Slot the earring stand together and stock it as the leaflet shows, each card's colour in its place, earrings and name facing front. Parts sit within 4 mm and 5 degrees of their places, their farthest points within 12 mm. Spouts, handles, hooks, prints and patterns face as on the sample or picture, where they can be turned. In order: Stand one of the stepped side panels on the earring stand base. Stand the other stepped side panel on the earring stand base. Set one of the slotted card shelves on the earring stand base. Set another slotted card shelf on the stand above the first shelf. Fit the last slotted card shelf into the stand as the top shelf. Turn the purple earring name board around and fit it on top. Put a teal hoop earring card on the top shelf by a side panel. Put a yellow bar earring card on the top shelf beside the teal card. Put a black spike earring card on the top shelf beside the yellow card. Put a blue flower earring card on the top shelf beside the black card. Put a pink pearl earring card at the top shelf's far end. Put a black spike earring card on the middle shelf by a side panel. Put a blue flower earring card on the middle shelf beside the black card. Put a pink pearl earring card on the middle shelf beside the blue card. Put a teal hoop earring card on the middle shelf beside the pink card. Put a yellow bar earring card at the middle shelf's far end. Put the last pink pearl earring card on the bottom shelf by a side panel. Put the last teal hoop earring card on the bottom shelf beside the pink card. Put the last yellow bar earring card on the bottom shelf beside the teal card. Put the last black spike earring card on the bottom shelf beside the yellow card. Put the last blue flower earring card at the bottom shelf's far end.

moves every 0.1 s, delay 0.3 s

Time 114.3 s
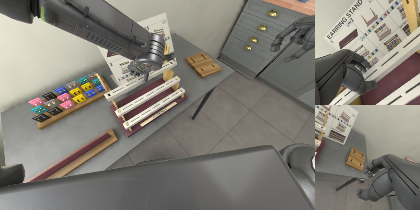C559 R588551322499600500486500599036t513515604i520563605m505563605r491534556l482532550e627539241 L485589336501600501557500418021t513478604i520444605m504444605r492466549l483468545e441502291

hold
hold
L499504498
L499507498
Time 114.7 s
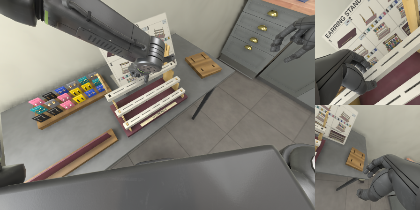C559 R588551322499600500486500599036t513515604i520563605m505563605r491534556l482532550e627539241 L485591336501600501557500418021t513478604i520444605m504444605r492466549l483468545e441503291

L499509498
L499509498
L499508498
L499508498
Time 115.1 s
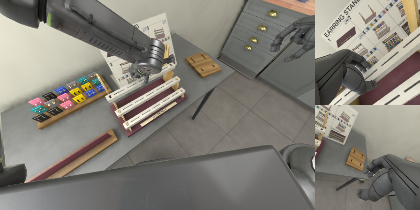C559 R588551322499600500486500599036t513515604i520563605m505563605r491534556l482532550e627539241 L485593336501600501557500418021t513478604i520444605m504444605r492466549l483468545e442503292

L499508498
L499510498e498510506
hold
hold
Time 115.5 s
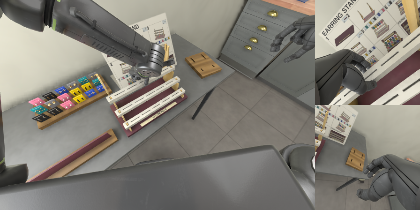C559 R588551322499600500486500599036t513515604i520563605m505563605r491534556l482532550e627539241 L485595336501600501557500418021t513478604i520444605m504444605r492466549l483468545e442505293

hold
hold
Lt501485496i499508498m500508498
L499507498t501500500i500501500m500501500
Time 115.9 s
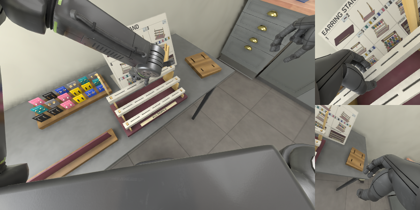C559 R588551323499600500486500599036t513515604i520563605m505563605r491534556l482532550e627539242 L485595337501600502557501418021t513478604i520444605m504444605r492466549l483468545e441506294

L499506499t500501500i500499500m500499500
Lt500501500i500499500m500499500
L500498498t500501500i500498500m500498500
Lt500502500i500497500m500497500
Lt500505500i500494500m500494500r500500502l500500501
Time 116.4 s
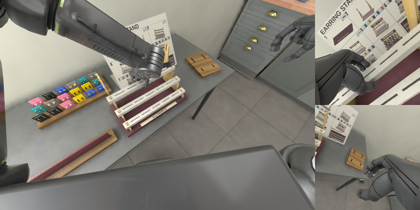C559 R588551322499600500486500599036t513515604i520563605m505563605r491534556l482532550e627539241 L485596336501600501557500418025t513480604i520443605m504443605r492466549l483468545e441507294

L499498499t500504500i500496500r500500503l500500503
L499492500m501498500r500501503l500500502
L499486500r500500502
L499480500500501500500r500500502l500500501
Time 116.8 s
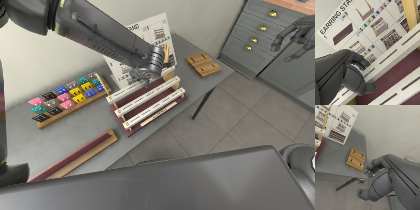C559 R588551322499600500486500599036t513515604i520563605m505563605r491534556l482532550e627539241 L485596336501600501557500418031t513483604i520439605m505439605r492466550l483468546e441507294

L499476499500503500500
L497470498500507499500r500500502
L495465496500512499500l500499501
L491462493499517498500e469481479
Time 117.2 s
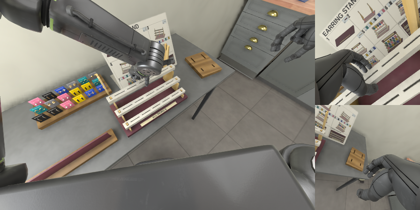C559 R588551322499600500486500599036t513515604i520563605m505563605r491534556l482532550e627539241 L485594336501600501557500418036t513485604i520437605m505437605r492467553l482468548e440505293

L487462490498521498500r500500501
L484464487498523498500l500500501
L482467485499524498500
L479471483499524498500
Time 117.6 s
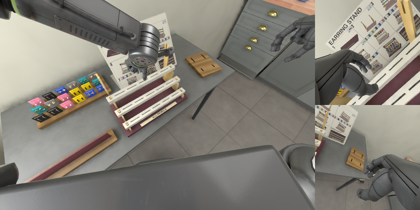C559 R588551322499600500486500599036t513515604i520563605m505563605r491534556l482532550e627539241 L484582335502600500547499412036t513485604i520437605m505437605r492467555l482467549e433500288

L477475481499524498500
L476479479499524498500
L475482477500524498500e451510467
L473485476500524498500e452515465
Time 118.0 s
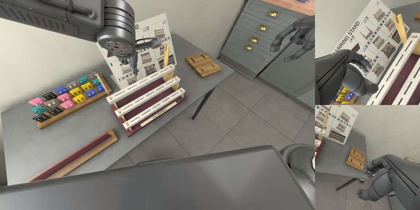C559 R588551322499600500486500599036t513515604i520563605m505563605r491534556l482532550e627539241 L478571331504600498522497403036t513485604i520437605m505437605r492467555l482467550e418497279

L472488475501524499500
L471491473501524499500
L470494472501524499500
L469497471501524499500
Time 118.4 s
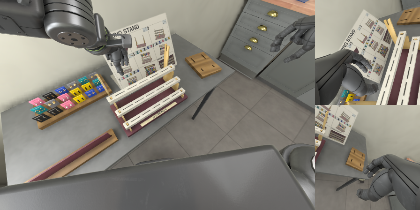C559 R588551322499600500486500599036t513515604i520563605m505563605r491534556l482532550e627539241 L470565324505600496495496400036t513485604i520437605m505437605r492467555l482467550e402500269

L469500470501524499500
L469502470502524500500
L469504469502524500500
L469506469502524500500
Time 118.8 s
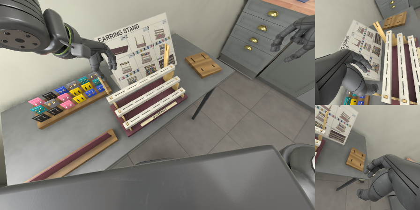C559 R588551322499600500486500599036t513515604i520563605m505563605r491534556l482532550e627539241 L462563317505600496471498404036t513485604i520437605m505437605r492467555l482467550e386509256

L469509468502524500500
L469511468502524500500
L470512468503524500500
L471514468503524500500
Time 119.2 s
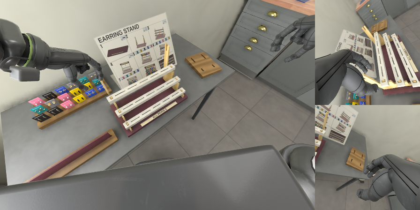C559 R588551322499600500486500599036t513515604i520563605m505563605r491534556l482532550e628539241 L451564306505600498443501418036t513485604i520437605m505437605r492467555l482467550e375524243

L472515469502524500500
L473517469502524500500
L474518470502524501500
L475519471502524501500
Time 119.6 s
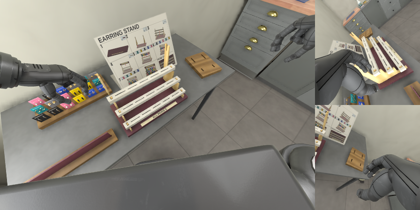C559 R588551322499600500486500599036t513515604i520563605m505563605r491534556l482532550e628539241 L441567296505600500423504436036t513485604i520437605m505437605r492467555l482467550e370541230

L476520471502525501500e506521473
L477520472501525501500e506511475
L478521473501524501500e506504476
L480521475501524501500e505492479
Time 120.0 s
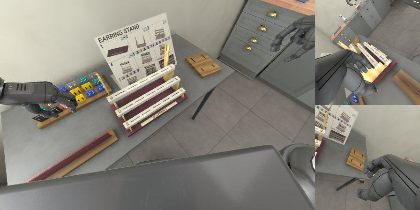C559 R588551323499600500486500599036t513515604i520563605m505563605r491534556l482532550e628539242 L434572288505600502411506456036t513485604i520437605m505437605r492467555l482467550e371554219

R500500499 L481522476501524502500e503480479
L483522477501524502500e502469485
Re500500499 L485522478500525502500e502466489
Re500499499 L487521480500525501500e501466496
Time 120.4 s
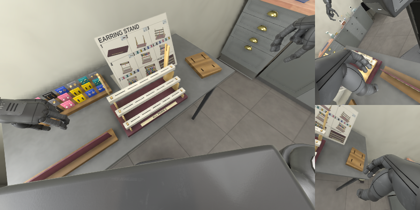C559 R588551323499600500486500599036t513515604i520563605m505563605r491534556l482532550e628539242 L426579279506600503402506482036t513485604i520437605m505437605r492467555l482467550e373557210

L489522481500525501500e501467502
L491522482500524501500e500471505
L493522483500524502500e499475509
L494521485500524502500e499476515
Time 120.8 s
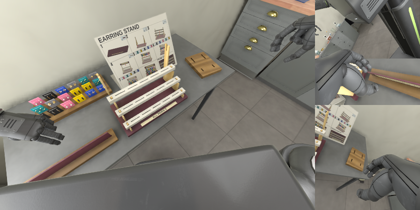C559 R588551323500600500486500599036t513515604i520563605m505563605r491534556l482532550e628539242 L420587271505600503401504513036t513485604i520437605m505437605r492467555l482467550e374547206

L495521486500524502500e498481517
L497521488500524502500e497485519
L498521489500524502500e497489523
L499520490499524502500e496493524
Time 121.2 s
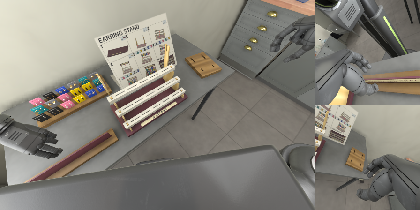C559 R588551323500600500486500599036t513515604i520563605m505563605r491534556l482532550e628539241 L417595266504600502408503539036t513485604i520437605m505437605r492467555l482467550e374538208

L500519492499523502500e496496525
L501517494499520502500e496499523
L502516496500517501500e497501521
L502513497500513501500e497502516
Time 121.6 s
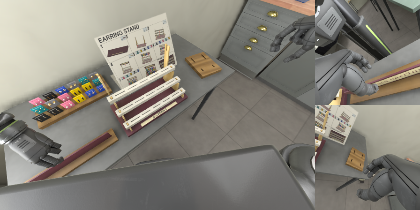C559 R588551323500600500486500599036t513515604i520563605m505563605r491534556l482532550e628539241 L416602262502600501422501563036t513485604i520437605m505437605r492467555l482467550e373534215

L501510498500509501500e498502512
L500506498500505500500
L500503499
hold
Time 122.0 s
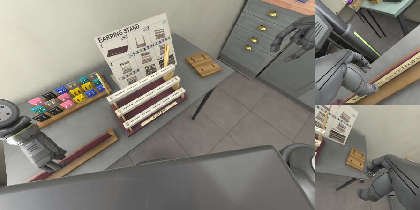C559 R588551323500600500486500599036t513515604i520563605m505563605r491534556l482532550e628539241 L416607261501600500437500578036t513485604i520437605m505437605r492467555l482467550e372534222

hold
hold
L500507499t500495500i500505500m500505500e499501502
L499514499500500501500e498503505
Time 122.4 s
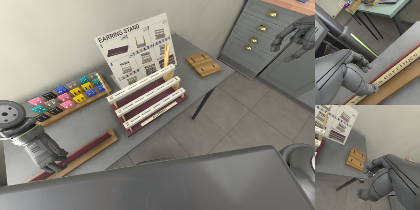C559 R588551323500600500486500599036t513515604i520563605m505563605r491534556l482532550e628539241 L416608261501600500441500580036t513485604i520437605m505437605r492467555l482467550e372534224

L499519499i500505500m500505500e498506508
L499519499t500496500i500504500m500504500e498505508
L499514499e499504506
Lt500501500m500501500
Lt500493499i499505499m500504499r500499499l501500499
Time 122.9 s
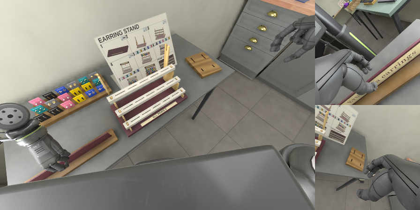C559 R588551323500600500486500599036t513515604i520563605m505563605r491534556l482532550e628539241 L416612261500600500441500580027t513481604i520441605m505442605r492467555l482467550e371536225

Lt500499500i500501500m500500501r500499500l501500500
L500500499t500496499i500502499m500502499
Lt500501500i500498500m500498500r500500501
Lt500497500i500504500m500505500
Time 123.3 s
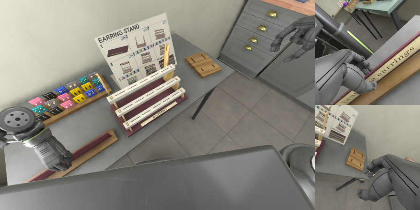C559 R588551323500600500486500599036t513515604i520563605m505563605r491534556l482532550e628539241 L416616261500600500441500581022t513479604i520444605m505444605r492467555l482467550e371537227

Lt500498501i500503501m500504501
Li500504500m500504500
Lt500497500i500505500m500505500
Lt499496500i500505500m500505500
Lt499496500i500505500m500505500
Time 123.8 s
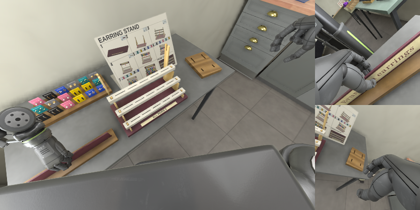C559 R588551323500600500486500599036t513515604i520563605m505563605r491534556l482532550e628539241 L416616261500600500441500581014t513475604i520448605m506448605r492466556l483467550e371537227

Lt500496500i500505500m500505500
Lt500495500i500505500m500504500
Lt501494498i499503498m499503498r500500499
Lt502482493i498507496m499507495r500500498l500500498
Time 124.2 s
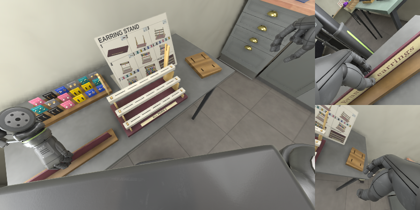C559 R588551323500600500486500599036t513515604i520563605m505563605r491534556l482532550e628539241 L416616261500600500441500581005t513471604i520453606m506454605r492466556l483467550e371537227

Lt504472486i496512494m499512492r500500497
Lt504472485i496514493m499513492
Lt504472485i497515493m499514491r500500498l501500498
Lr500500498
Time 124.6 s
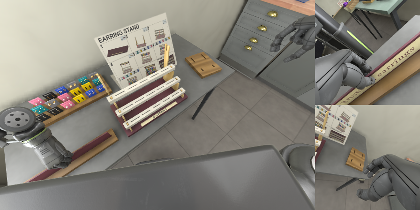C559 R588551323500600500486500599036t513515604i520563605m505563605r491534556l482532550e628539241 L416616261500600500441500581000t513469604i520456605m505456605r492466555l482467550e371537227

Lm499514492r500500498l501500498
Lr500500498l500500498
hold
Lr500500498l500500498
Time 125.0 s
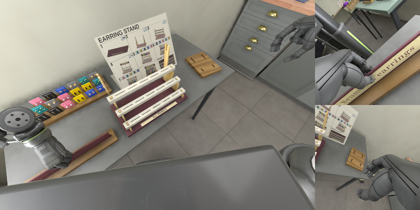C559 R588551323500600500486500599036t513515604i520563605m505563605r491534556l482532550e628539241 L416616261500600500441500581000t513467604i521457605m506456605r492466552l483467547e371537227

Ll501501500
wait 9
L500492499e502487502
L500486499e505474505
L500481500500497499500e508464505
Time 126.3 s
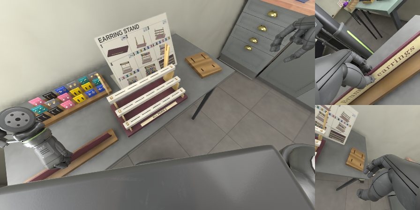C559 R588551323500600500486500599036t513515604i520563605m505563605r491534556l482532550e628539241 L416616261500600500441500580000t513467604i521457605m506456605r492466549l483468545e371537227

L501480502500492497500e510462503
L501477506500487494500e510467496
L502473510500484491500e509475490
L502470514500482488500e507483486
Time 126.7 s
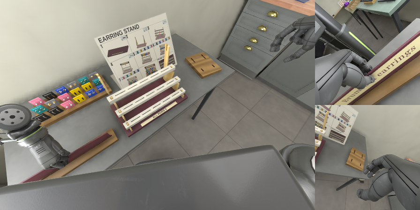C559 R588551323500600500486500599036t513515604i520563605m505563605r491534556l482532550e628539241 L416612261500600500439500579000t513467604i521457605m506456605r492466549l483468545e372530228

L502468517500480486500
L502467519499480485500
L503467521499480485500
L503467522498480485500
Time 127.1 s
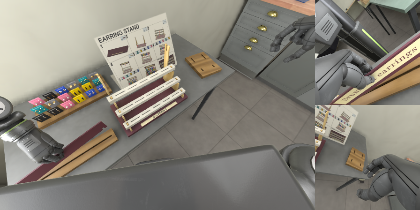C559 R588551323500600500486500599036t513515604i520563605m505563605r491534556l482532550e628539241 L417604264508600500428506569000t513467604i521457605m506456605r492466549l483468545e375521226

L504466524498480486500
L504466525497479487500
L505466527497479487500e498508493
L506465528496478488500e494521489
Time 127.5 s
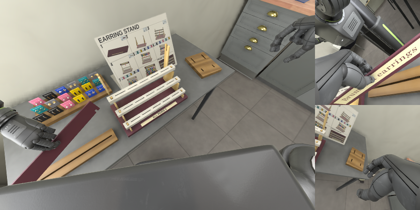C559 R588551323500600500486500599036t513515604i520563605m505563605r491534556l482532550e628539241 L419592271526596503415521548000t513467604i521457605m506456605r492466549l483468545e376520221

L507465529496478489500e491533488
L508465529495478490500e491536492
L509466530495478491500e492533496
L510466531494477492500e494526500
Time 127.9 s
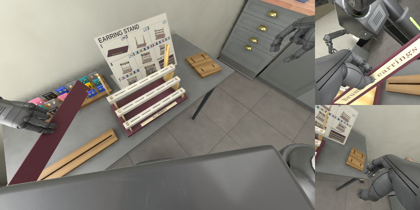C559 R588551323500600500486500599036t513515604i520563605m505563605r491534556l482532550e628539241 L420582280537593507410533529000t513467604i521457605m506456605r492466549l483468545e376522219

L511467532493477493500
L512468532493477494500e496516508
L513469532493477495500e496515510
L515471531492477497500e496517515
